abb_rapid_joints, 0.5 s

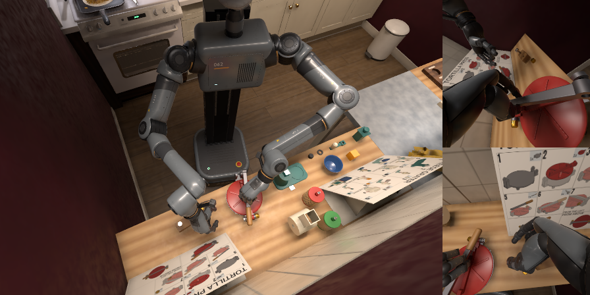R joints 42 36 -23 86 60 -90 56, 641 -158 152, -37 51 -77, 86 -14 -50, 18, tips 17 22 123, 26 70 125, 6 44 75, -13 40 67. L joints 67 53 -89 108 41 -29 26, 579 -3 87, 27 0 -96, -40 91 -11, 0, tips 11 -36 122, 25 -58 124, 6 -45 63, -14 -43 56. Torso joints 724. Base. Camera 805 -192 1070, -44 11 -89, 16 99 4
T_ROB_R: MoveAbsJ [42.1,35.5,-23.1,86.3,59.6,-89.6,56.4], vmax, fine, tool0;
T_ROB_R: g_MoveTo 17.9;
T_ROB_R: Set_thumb [16.5,22.5,123.3];
T_ROB_R: Set_index [25.6,70.0,124.5];
T_ROB_R: Set_middle [5.6,43.8,74.5];
T_ROB_R: Set_ring [-13.1,40.1,66.7];
T_ROB_L: MoveAbsJ [67.5,52.6,-88.6,107.9,40.9,-29.0,25.7], vmax, fine, tool0;
T_ROB_L: g_MoveTo 0.0;
T_ROB_L: Set_thumb [11.4,-36.0,122.4];
T_ROB_L: Set_index [24.5,-58.5,124.2];
T_ROB_L: Set_middle [5.6,-45.0,63.3];
T_ROB_L: Set_ring [-13.6,-43.0,56.1];
Set_torso [723.7];
Set_base [0.0,0.0,0.0];

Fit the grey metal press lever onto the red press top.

T_ROB_R: MoveAbsJ [42.0,35.5,-23.1,86.4,59.5,-89.5,56.3], vmax, fine, tool0;
T_ROB_R: g_MoveTo 18.1;
T_ROB_R: Set_thumb [16.6,22.5,123.4];
T_ROB_R: Set_index [26.0,69.9,124.6];
T_ROB_R: Set_middle [5.6,43.8,74.6];
T_ROB_R: Set_ring [-13.1,40.2,66.8];
T_ROB_L: MoveAbsJ [56.6,51.7,-81.3,109.2,21.9,-34.0,40.9], vmax, fine, tool0;
T_ROB_L: Set_thumb [20.6,-58.4,113.3];
T_ROB_L: Set_index [22.5,-34.5,112.2];
T_ROB_L: Set_middle [5.6,-45.1,63.2];
T_ROB_L: Set_ring [-13.5,-43.1,56.0];
